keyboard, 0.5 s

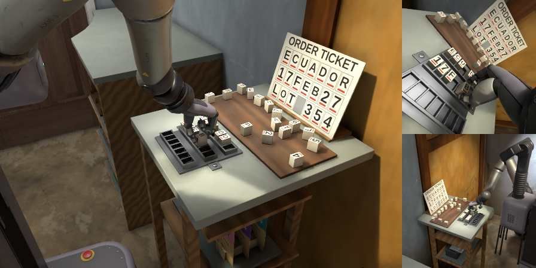R -9 421 621, 0 100 0, 89 0 46, 11, tips 11 23 104, 13 55 105, 6 37 56, -8 35 49. Base. Camera 1261, -1 55 83, 100 2 0

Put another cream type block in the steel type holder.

> f7 x11
